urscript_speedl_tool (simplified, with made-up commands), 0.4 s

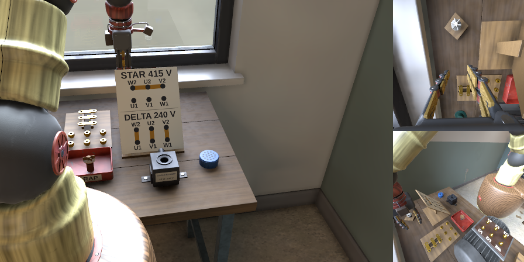R -201 600 1095, -1 100 0, 23 0 -97, 50. Base. Camera 718, 3 58 81, 100 -5 0

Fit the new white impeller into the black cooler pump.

speedl(in_tool([0.246, 0.008, 0.035, 0.00, 0.00, 0.00]), a=5)
rq_move(159)
set_base([0.000, 0.000, 0.000])
